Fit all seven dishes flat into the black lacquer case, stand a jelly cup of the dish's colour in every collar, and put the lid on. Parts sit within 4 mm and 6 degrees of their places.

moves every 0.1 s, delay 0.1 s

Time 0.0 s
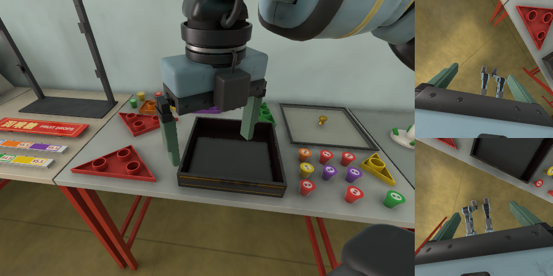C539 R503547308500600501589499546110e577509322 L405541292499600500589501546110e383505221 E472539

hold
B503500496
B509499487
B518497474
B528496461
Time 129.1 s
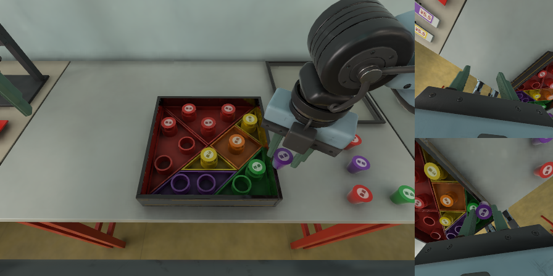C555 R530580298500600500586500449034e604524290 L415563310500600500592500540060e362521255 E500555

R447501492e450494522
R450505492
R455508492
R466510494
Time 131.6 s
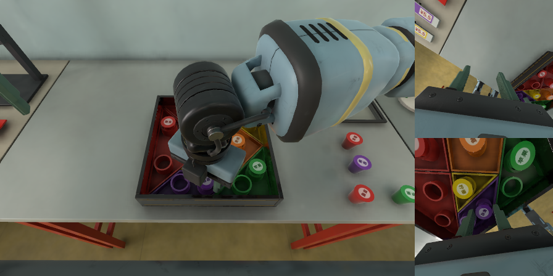C555 R500594293500600500586500449041e577530301 L415562309500600500592500540060e362520255 E500555

R500495500
R500487500
R506480500
R515477500e515484494
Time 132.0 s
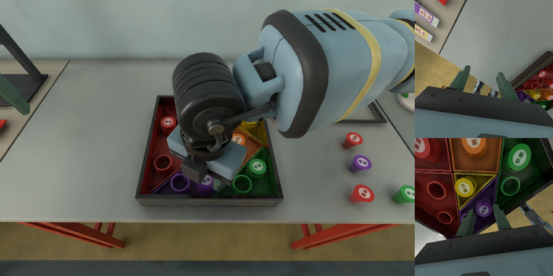C555 R501589293500600500586500449041e578527301 L415562309500600500592500540060e362520255 E500555

R528480499500500500503e527484491
R543486498
R552492497
R555495496
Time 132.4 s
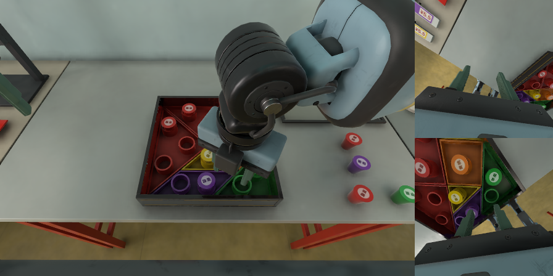C555 R518583293500600500586500449044e595524295 L415563310500600500592500540060e362521255 E500555

R554497496
R554499497e553502467
R554500497500500499500
R555501497
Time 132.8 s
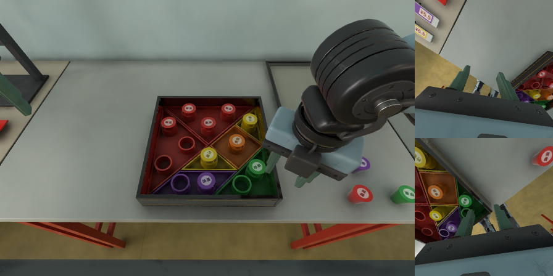C555 R541582291500600501586501449044e618526281 L415563310500600500592500540060e362521255 E500555

R555503497
R554503497
R554504496
R555504497
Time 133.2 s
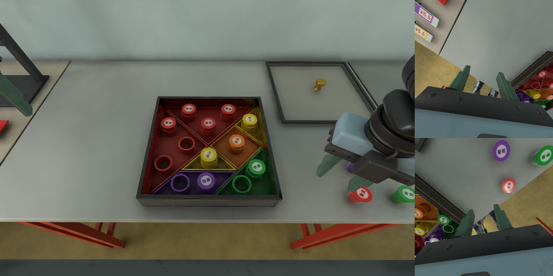C555 R565584289500600500586500449044e636532259 L415563310500600500592500540060e362521255 E500555

R555505497
R554507497
R552509497
R549510497
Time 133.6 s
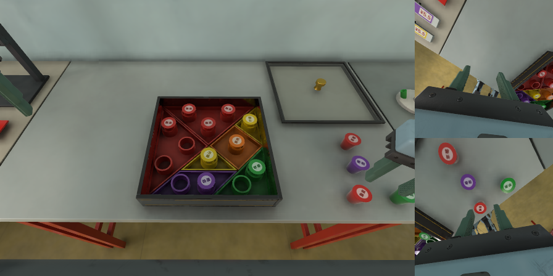C555 R588587288499600500586501449044e645537235 L415563310500600500592500540060e362521255 E500555

R540511497
R528512498
R515511499
R506509500
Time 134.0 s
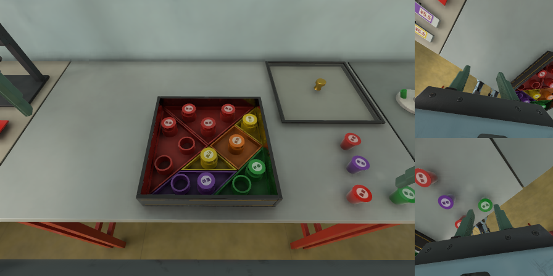C555 R601592286499600500586501449044e646539223 L415563310500600500592500540060e362521255 E500555

R501506500
R499504500
hold
hold
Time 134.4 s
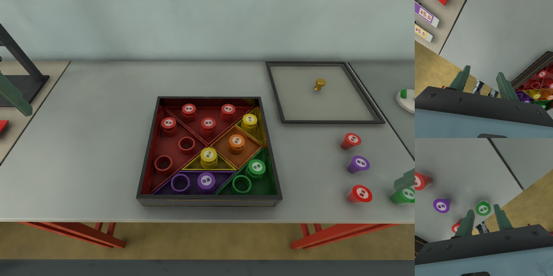C555 R601594286499600500586501449044e646539223 L415563310500600500592500540060e362521255 E500555

hold
R499507500500500500497
R498514501
R499511500500500500497
R500504500
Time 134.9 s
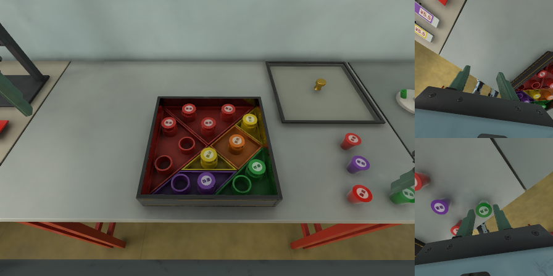C555 R600597287500600500586500449039e646539224 L415563310500600500592500540060e362521255 E500555

R500500500501500500497
hold
R500500500500500500497
hold
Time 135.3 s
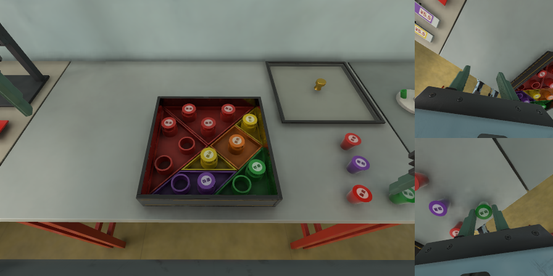C555 R600598287500600501586501449035e646539223 L415563310500600500592500540060e362521255 E500555

hold
R500499500
R498492500
R493484501
R478477502
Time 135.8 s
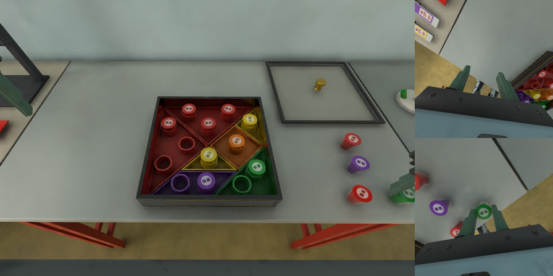C555 R600595287500600501586501449034e646539224 L415563310500600500592500540060e362521255 E500555

R464473503
R454476503e493488542 Le500501500
R450481504
R448486504
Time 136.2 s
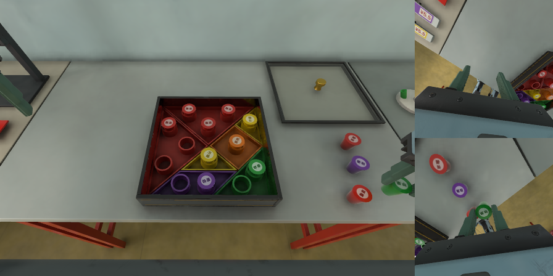C555 R584585288500600501586500449034e643534242 L415563310500600500592500540060e362521255 E500555

R446491504
R446493503e472485554
R446495503500500501500e467485552
R446496504e462485550
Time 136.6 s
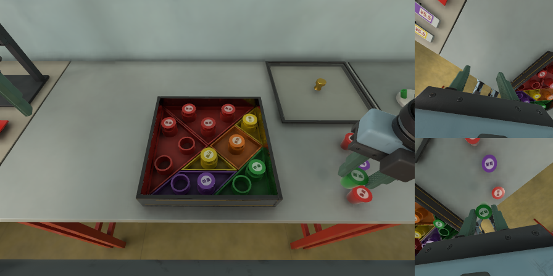C555 R561580289501600501586500449034e631528266 L415563310500600500592500540060e362521255 E500555

R445498504e457488548
R446500504e453491544
R446502503e452493539
R449505503e453496533
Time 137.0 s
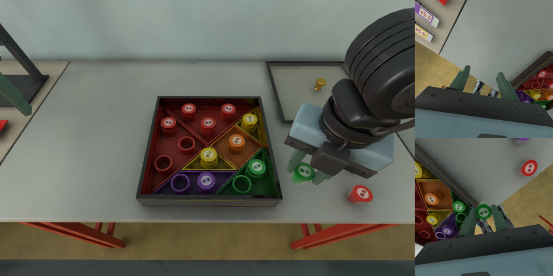C555 R537580291501600501586500449034e611523285 L415563310500600500592500540060e362521255 E500555

R453508503e456499527
R466510502
R479511501
R491510501
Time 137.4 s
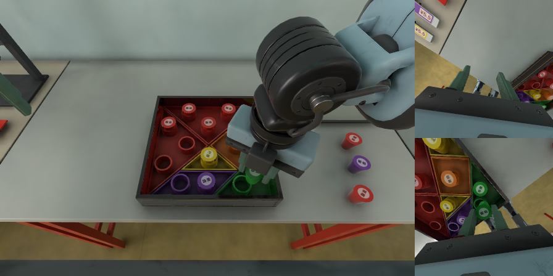C555 R520583292501600501586500449034e596524294 L415563310500600500592500540060e363521255 E500555

R498508500
R500505500
hold
R500501500
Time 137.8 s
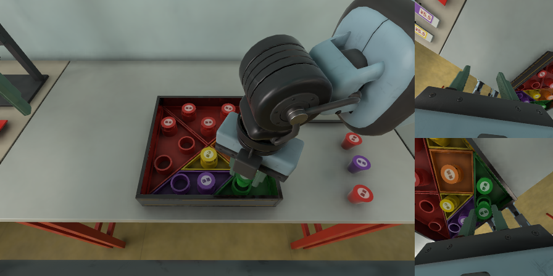C555 R518586293500600501586500449034e595525295 L415563310500600500592500540060e362521255 E500555

hold
hold
hold
R500504500
R499509499
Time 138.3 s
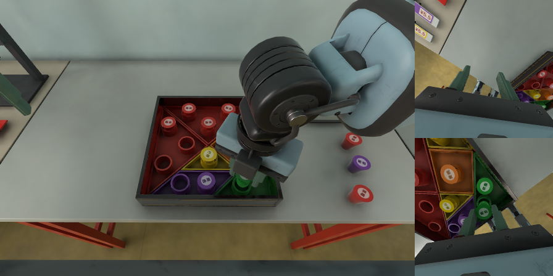C555 R518587293500600501586500449034e595526295 L415563310500600500592500540060e362521255 E500555

R499514499
R500516500
R500513500
R500508500
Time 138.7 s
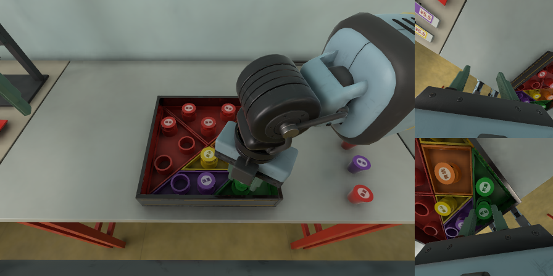C555 R518593293500600501586500449034e595529296 L415563310500600500592500540060e362521255 E500555

R500504500
R500502500
hold
hold
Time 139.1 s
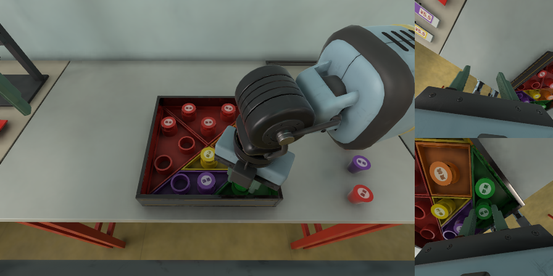C555 R518594293500600501586500449034e595530296 L415563310500600500592500540060e362521255 E500555

R500500500500500500507
hold
hold
hold
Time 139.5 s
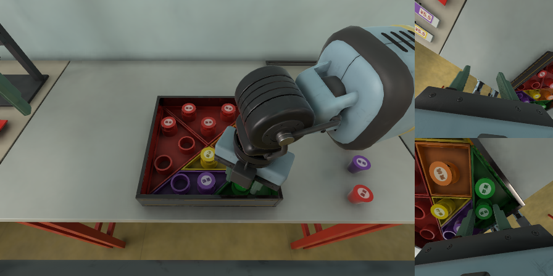C555 R518594293500600501586500449041e595530296 L415563310500600500592500540060e362521255 E500555

R500498500
R500492500
R501485500
R507479499
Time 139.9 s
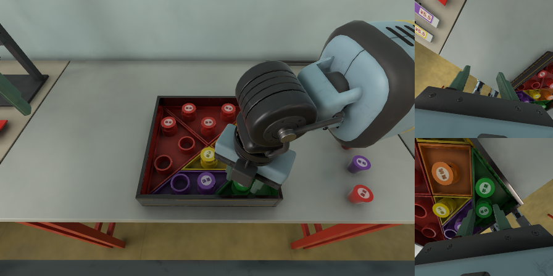C555 R518591293500600501586500449041e595528295 L415563310500600500592500540060e362521255 E500555

R516476499500500500503
R531482498e530490483
R544490497e543494474
R551498496e548502468
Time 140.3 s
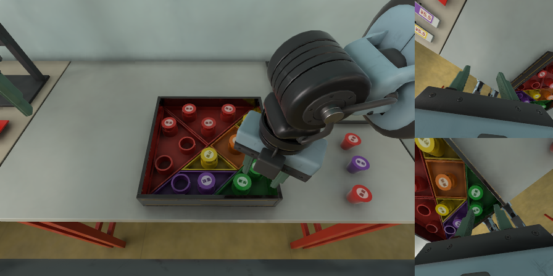C555 R531584292500600501586501449044e608525288 L415563310500600500592500540060e362521255 E500555

R552502495e550508463
R551503496e547509459
R552507495e543510455
R551507496
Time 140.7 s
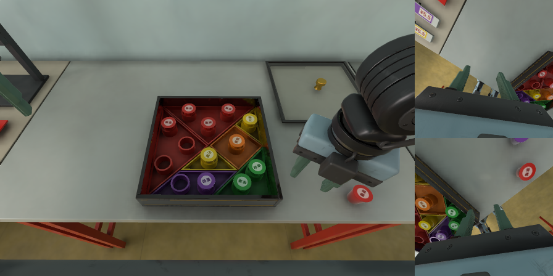C555 R553585289500600501586501449044e628529270 L415563310500600500592500540060e362521255 E500555

R550508496
R547511496
R541511496
R530510498
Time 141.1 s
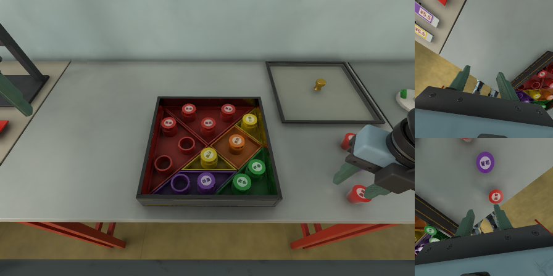C555 R573590288499600501586501449044e641535249 L415563310500600500592500540060e362521255 E500555

R518509499
R508507500
R502506500
R500504500
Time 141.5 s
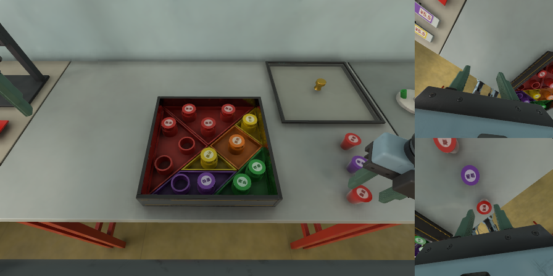C555 R578593287499600501586501449044e642536244 L415563310500600500592500540060e362521255 E500555

R500503500
hold
hold
hold
R500507500500500500497
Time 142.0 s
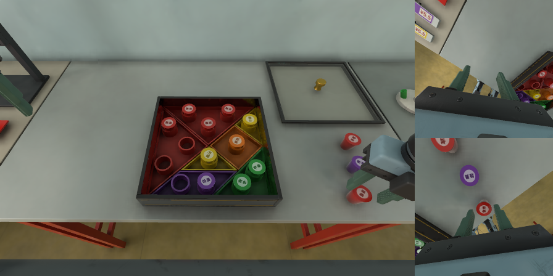C555 R578594287500600501586501449044e642537244 L415563310500600500592500540060e362521255 E500555

R500513500
R500510500500500500497
hold
R500500500500500500497
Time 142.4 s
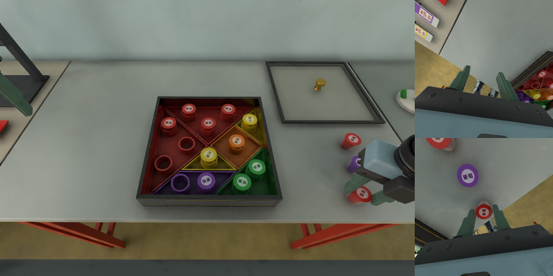C555 R578597287500600500586501449039e642538244 L415563310500600500592500540060e362521255 E500555

hold
R501500500500500500497
hold
hold
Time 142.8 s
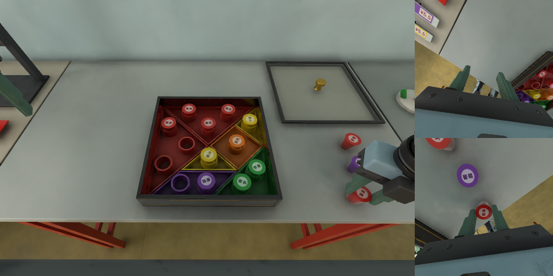C555 R578597287500600500586501449035e642538244 L415563310500600500592500540060e362521255 E500555

R499499500
R497492501
R492484503500500500497
R479478507e491488525
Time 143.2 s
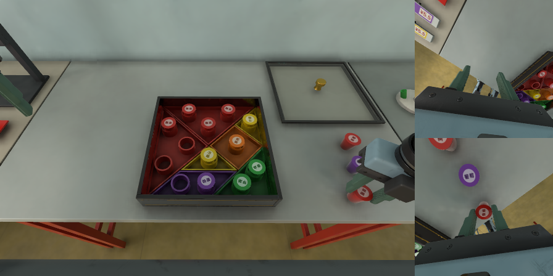C555 R576594288500600501586501449034e642537246 L415563310500600500592500540060e362521255 E500555

R466475512e482484542
R456477516e474483550
R451482516e467483552
R449487517e461485551
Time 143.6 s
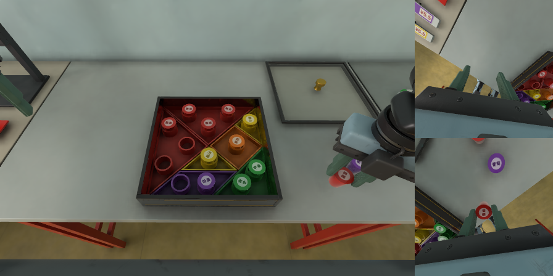C555 R559584294500600500586500449034e631529266 L415563310500600500592500540060e362521255 E500555

R449490517e460489546
R449492517e458490541
R449494517e454490537
R449495518
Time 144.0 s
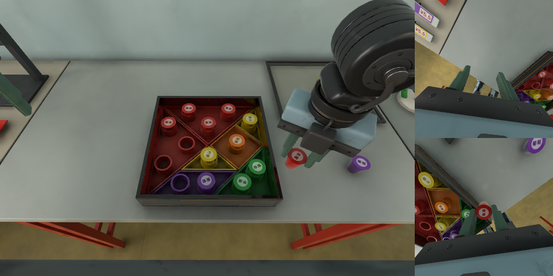C555 R537580301500600500586500449034e613524285 L415563310500600500592500540060e362521255 E500555

R448497517
R448499517
R449500517e449498521
R449501518e450499517
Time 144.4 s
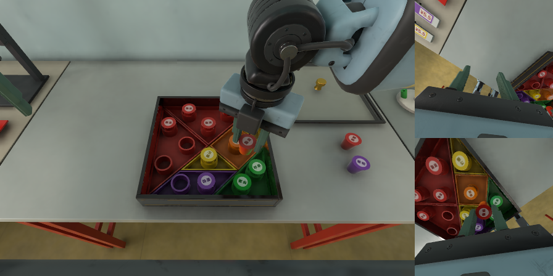C555 R515580309501600500586500449034e591523296 L415563310500600500592500540060e362521255 E500555

R449503518e451499513
R452506516e452503510
R457508515
R468511511
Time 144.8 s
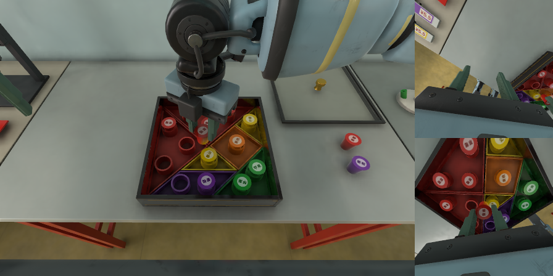C555 R494582316501600500586500449034e570524301 L415563310500600500592500540060e362521255 E500555

R480510508
R492509504
R499508501
R500505500
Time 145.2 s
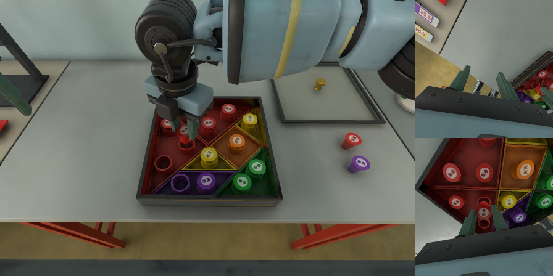C555 R489586318500600501586500449034e564527302 L415563310500600500592500540060e362521255 E500555

R500503500
hold
hold
hold
R500504500
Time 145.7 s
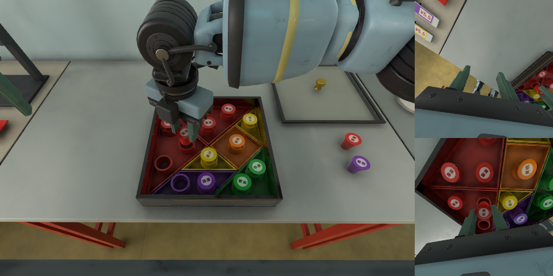C555 R489587318500600501586500449034e564527302 L415563310500600500592500540060e362521255 E500555

R500509500
R500514499
R500516499
R500514500
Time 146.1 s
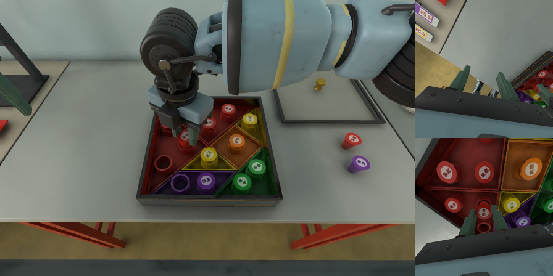C555 R489591318500600501586500449034e564529302 L415563310500600500592500540060e362521255 E500555

R500509500
R500504500
hold
hold
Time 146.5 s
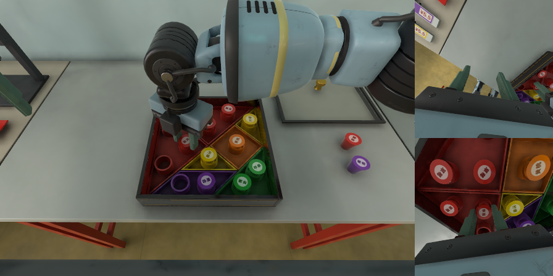C555 R489594318500600501586500449034e564532303 L415563310500600500592500540060e362521255 E500555

R500500500
R500500500500500500508
hold
hold
hold
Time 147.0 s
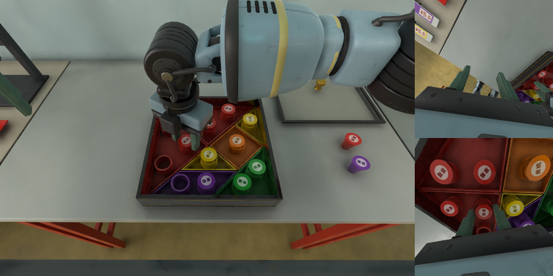C555 R489594318500600501586500449042e564532303 L415563310500600500592500540060e362521255 E500555

R500499500
R501492500
R504485499
R519482498
R536483496
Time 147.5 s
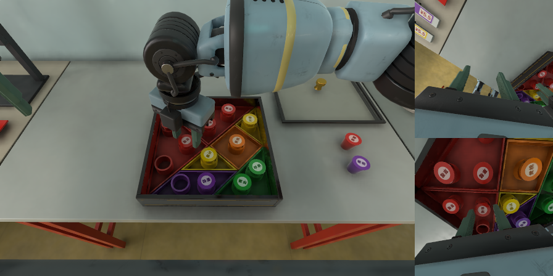C555 R490590318500600501586500449042e565530302 L415563310500600500592500540060e362521255 E500555

R549488494e548489493
R554494493500500500503
R555497493
R555499492
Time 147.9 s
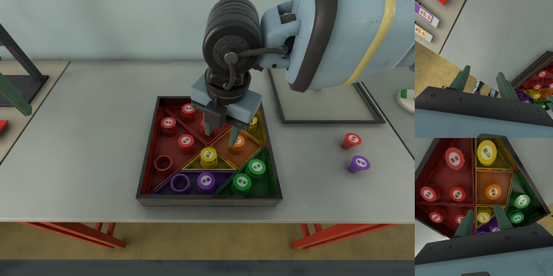C555 R514586315500600501586501449045e590526297 L415563310500600500592500540060e362521255 E500555

R555500492
R555501493e547500475
R555502493
R555502493
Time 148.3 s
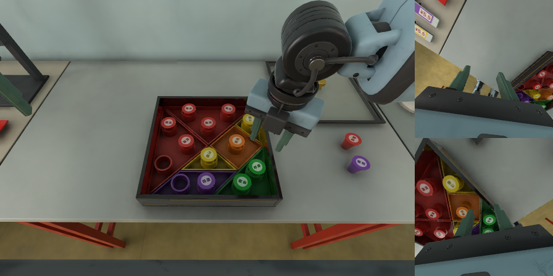C555 R538586311500600501586501449045e612527286 L415563310500600500592500540060e362521255 E500555

R555503492
R555504493
R554504493e536506460
R554505493e532506459
